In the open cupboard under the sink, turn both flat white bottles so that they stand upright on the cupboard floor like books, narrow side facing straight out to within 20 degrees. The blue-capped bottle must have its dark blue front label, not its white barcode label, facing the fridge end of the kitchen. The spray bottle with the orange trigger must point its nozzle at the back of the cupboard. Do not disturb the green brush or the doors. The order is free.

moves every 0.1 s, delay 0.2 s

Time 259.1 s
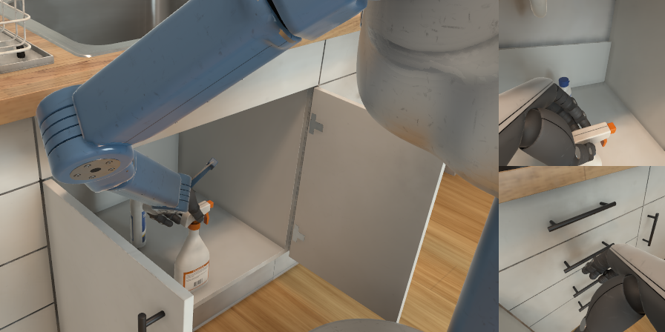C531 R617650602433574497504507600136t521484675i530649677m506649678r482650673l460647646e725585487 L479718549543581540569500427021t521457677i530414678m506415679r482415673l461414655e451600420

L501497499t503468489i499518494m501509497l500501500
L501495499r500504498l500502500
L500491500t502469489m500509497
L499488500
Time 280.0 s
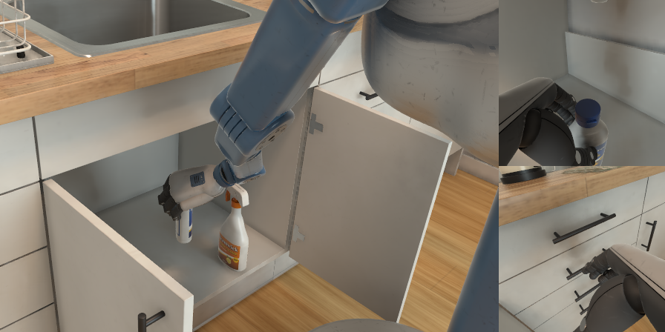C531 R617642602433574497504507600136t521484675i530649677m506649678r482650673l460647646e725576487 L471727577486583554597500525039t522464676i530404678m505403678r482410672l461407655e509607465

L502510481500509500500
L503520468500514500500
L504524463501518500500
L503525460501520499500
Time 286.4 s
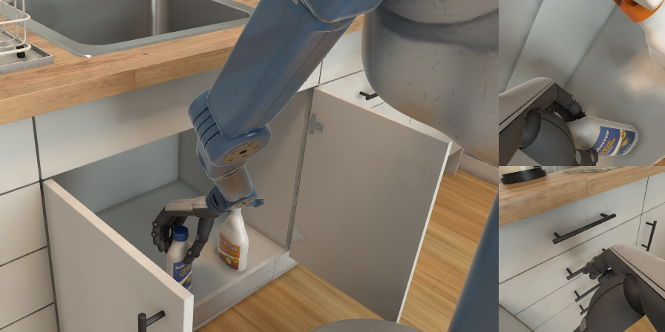C531 R617642602433574497504507600136t521484675i530649677m506649678r482650673l460647646e725576487 L473747543474593475570500429044t521468677i530401679m506405678r482405672l461400655e500609457

Lt502467491i499517495m500506497
Lt503467491i499519495m500508497
Lt503468491m500510497r500501500l500501500
L500496500i499520495
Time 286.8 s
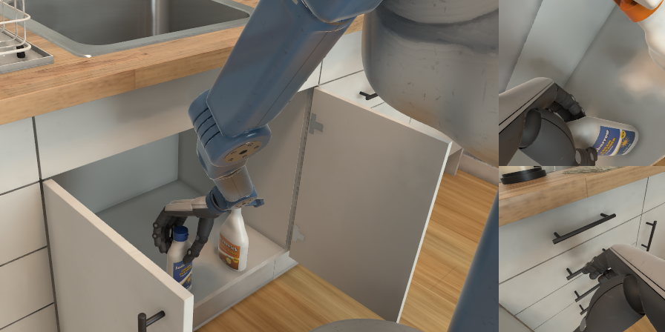C531 R617642602433574497504507600136t521484675i530649677m506649678r482650673l460647646e725576487 L473747543474593474570500429039t521465676i530403678m506405678r482409672l461406655e500609457

L500493500
L500490500m501510496
L499487500
hold
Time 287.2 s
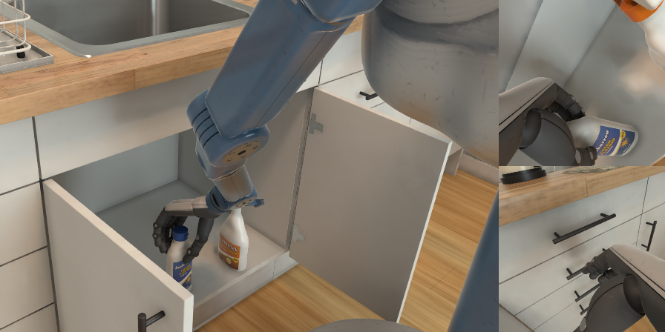C531 R617642602433574497504507600136t521484675i530649677m506649678r482650673l460647646e725576487 L473746543474593474570500429039t521464677i530402678m505405678r482410672l461407655e499610457

L501493500
hold
L500496500
hold
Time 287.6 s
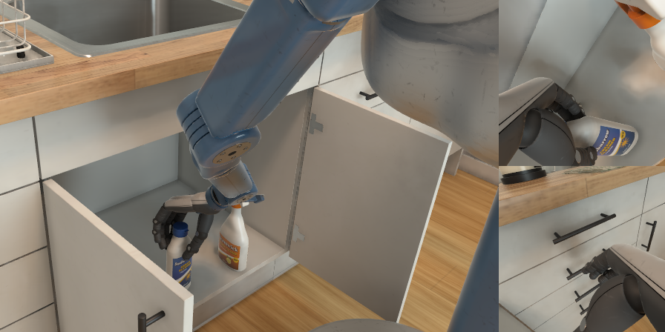C531 R617641602433574497504507600136t521484675i530649677m506649678r482650673l460647646e725576487 L473743543474593475570500429039t521464677i530402678m506405678r482410672l461407655e495609455

L500497499500504500500
L501496497500509500500
L500497495500513500500
L500497495501516500500
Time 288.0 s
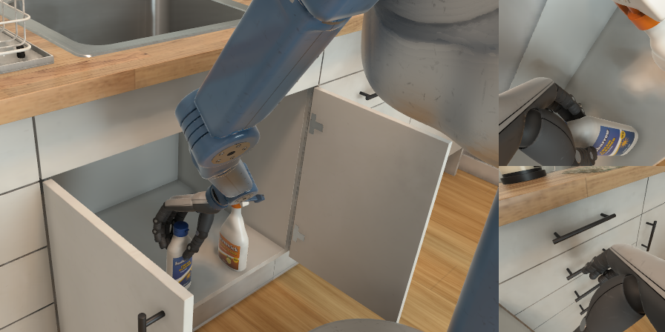C531 R617642602433574497504507600136t521484675i530649677m506649678r482650673l460647646e725576487 L473743543474593475569500427039t521464677i530402678m506405678r482410672l461407655e494609454

L500497494501518500500
L500497493500519499500
L500497494500519499500
L500497494500519499500
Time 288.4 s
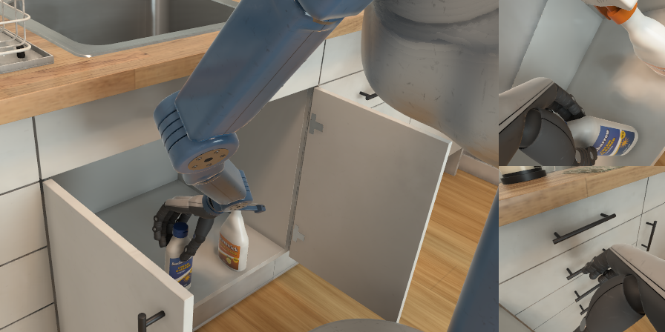C531 R617641602433574497504507600136t521484675i530649677m506649678r482650673l460647646e725576487 L472743541468593482551501414039t521464677i530402678m506405678r482410672l461407655e486609447

L500497493500519499500
L500497493501519499500
L499496494501519499500e480491491
L499497494500519499500e482490494
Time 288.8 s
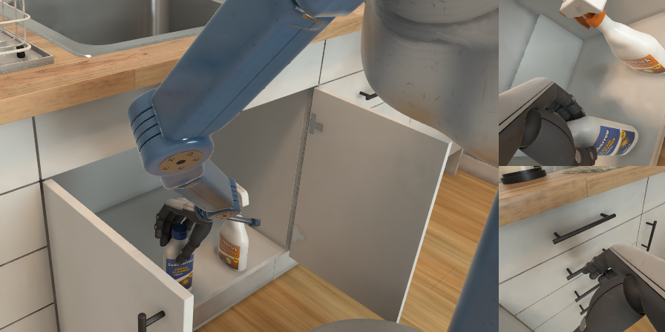C531 R617642602433574497504507600136t521484675i530649677m506649678r482650673l460647646e725576487 L472743539464593491525500403039t521464677i530402678m506405678r482410672l461407655e476606440

L499497493500519499500e483491494
L499497493500519499500e484492493
L499496493500519499500e485492494
L499496494500519499500e488494495
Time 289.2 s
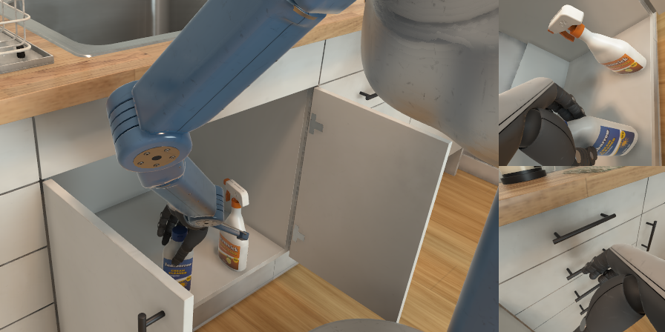C531 R617642602433574497504507600136t521484675i530649677m506649678r482650673l460647646e725576487 L472743537463593501497500400039t521464677i530402678m506405678r482410672l461407655e469602436

L497497496500519499500e491496496
L493497500501518499500e494498498
L490498504501518499500
L488498506500519499500
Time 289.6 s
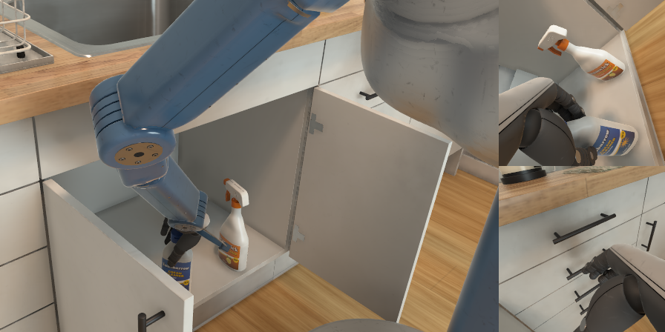C531 R617642602433574497504507600136t521484675i530649677m506649678r482650673l460647646e725576487 L472743536465593511469499405039t521464677i530402678m506406678r482410672l461407655e464600433

L488498507500519500500
L488498507500518500500
L489500505500516500500
L490501505500513499500
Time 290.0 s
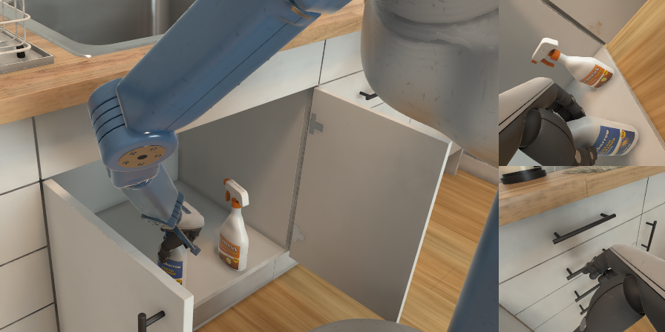C531 R617642602433574497504507600136t521484675i530649677m506649678r482650673l460647646e725576487 L468743539469593520444500417039t521464677i530402678m506405678r482410672l461407655e465601433

L494503503500509499500
L497505502500504500500
L499504501
L501503499
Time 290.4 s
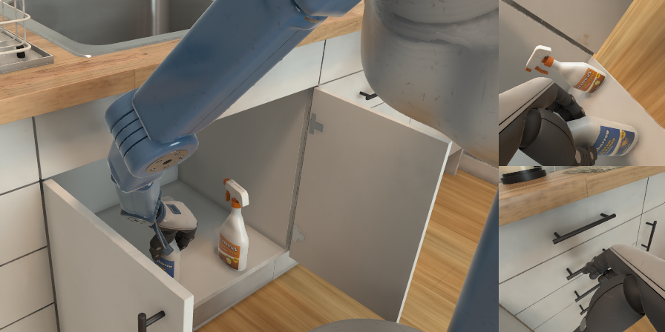C531 R617642602433574497504507600136t521484675i530649677m506649678r482650673l460647646e725576487 L464745541475593526428500430039t521464677i530402678m506405678r482410672l461407655e472605437

L501500499
L500501499t503476494i500515496m500507498
L500501499500501500500t501492498i500505499m500503499
L501500498t501500500i500499500m500499500
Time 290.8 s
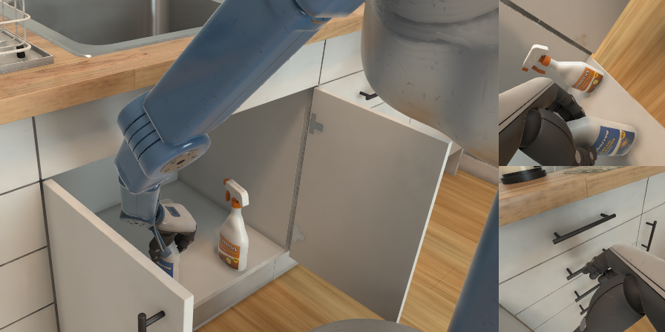C531 R617641602433574497504507600136t521484675i530649677m506649678r482650673l460647646e725576487 L464747541475593526428500431039t521464677i530403678m506405678r482410672l461407655e475606439

L501499499t501500500r500499500l500499500
L501498499t501500500i500499500m500499500r500498500l500498500
Lt501500500i500499500m500499500
Lt500502500i500497500m500497500r500496500l500496500
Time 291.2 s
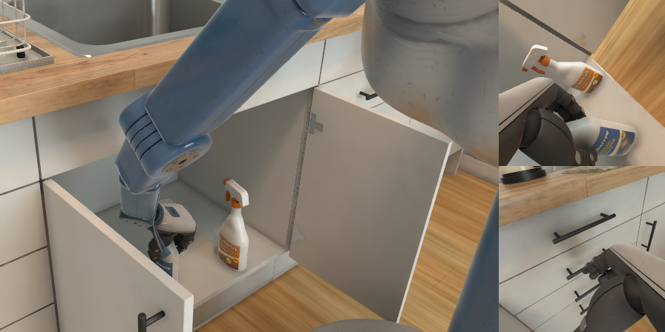C531 R617642602433574497504507600136t521484675i530649677m506649678r482650673l460647646e725576487 L464747541475593526427500431043t521467677i530401679m506404678r482410672l461407655e476606439

Lt500505500i500494500m500493500r500491500l500492500
Lt501509500i500492500m500490500r500486500l500486500
Lt501510500i500491500m500489500r500485500l500484500
Lt500509500i500491500m500489500r500486500l501487500
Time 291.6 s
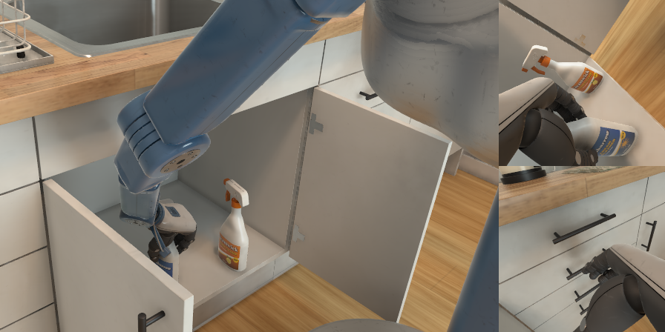C531 R617642602433574497504507600136t521484675i530649677m506649678r482650673l460647646e725576487 L464747541475593526427500431048t521469677i530398679m506401678r482405672l461402655e475606439

Lt500507500i500493500m500491500r500490500l500491500
L499498499l500494500
hold
hold
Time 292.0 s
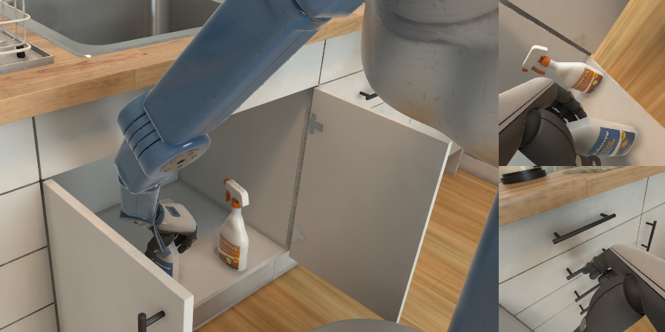C531 R617642602433574497504507600136t521484675i530649677m506649678r482650673l460647646e725576487 L464747541475593526427500431072t521480677i530387679m506387678r482387673l461384655e475606439

hold
L500499499
L503496497
L507492492
L512486486
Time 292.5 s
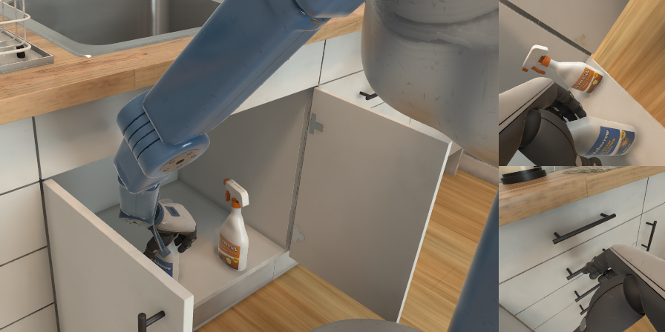C531 R617642602433574497504507600136t521484675i530649677m506649678r482650673l460647646e725576487 L464746541475593526427500431076t521482677i530385679m506385678r482385673l461381655e475606439

L518482481
L523479479501500500500
L527479477
L530479478
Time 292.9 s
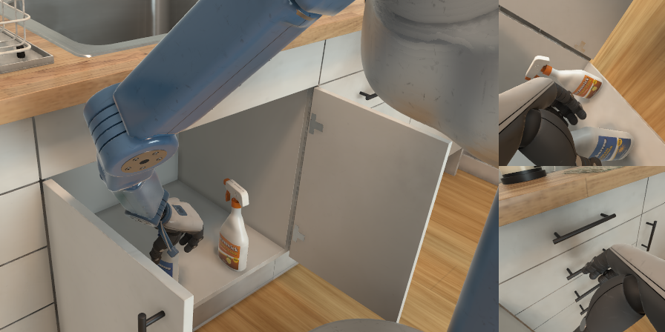C531 R617641602433574497504507600136t521484675i530649677m506649678r482650673l460647646e725576487 L469741535474593526428499431076t521482677i530385679m506385678r482384673l461381655e465601430

L533480480
L533483483
L528487487
L518492492
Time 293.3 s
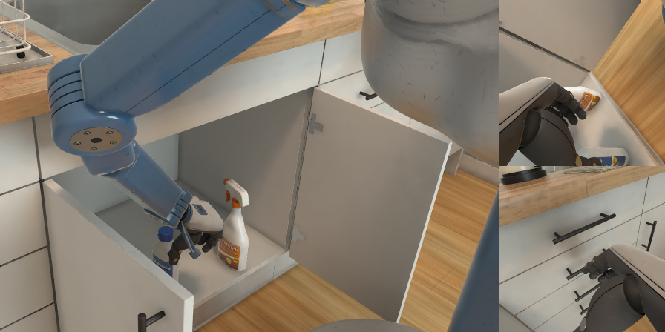C531 R617642602433574497504507600136t521484675i530649677m506649678r482650673l460647646e725576487 L483732526474593527428500431076t521482677i530385679m506385678r482384673l461381655e452591425

L508496497
hold
L499499500
hold
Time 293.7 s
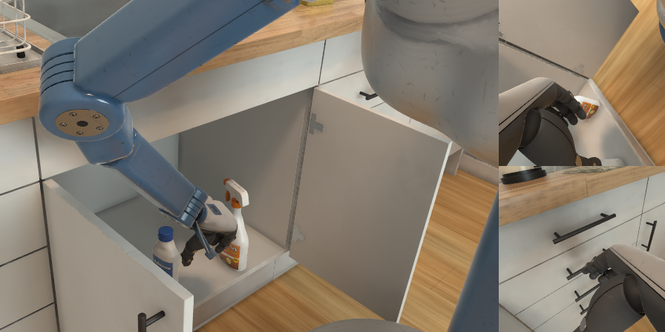C531 R617642602433574497504507600136t521484675i530649677m506649678r482650673l460647646e725576487 L489730523474593527428500431076t521482677i530385679m506385678r482384673l461381655e449586427

hold
L500499500
hold
hold
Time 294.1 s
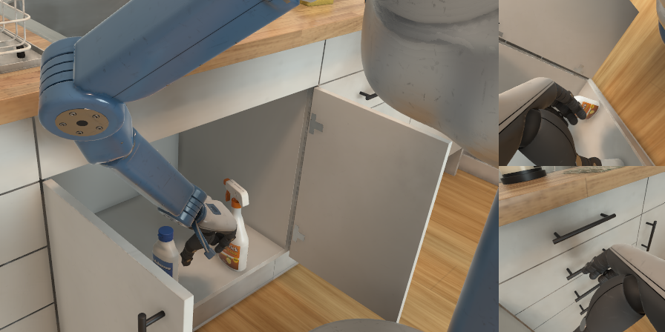C531 R617641602433574497504507600136t521484675i530649677m506649678r482650673l460647646e725576487 L489730523475593527428500431076t521482677i530385679m506385678r482384673l461381655e449586427

hold
hold
hold
hold
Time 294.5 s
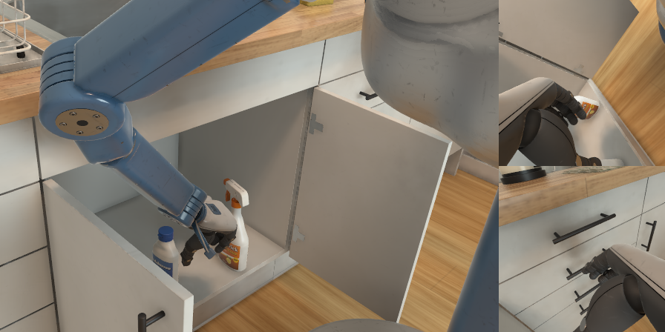C531 R617642602433574497504507600136t521484675i530649677m506649678r482650673l460647646e725576487 L489730523475593527427500431076t521482677i530385679m506385678r482384673l461381655e449586427

hold
hold
hold
hold
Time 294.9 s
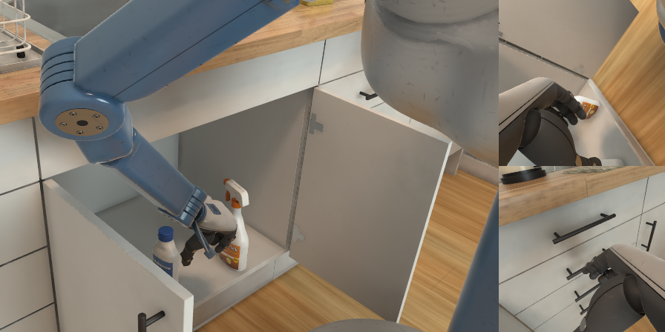C531 R617642602433574497504507600136t521484675i530649677m506649678r482650673l460647646e725576487 L489730523475593527427500431076t521482677i530385679m506385678r482384672l461381655e449586427

done
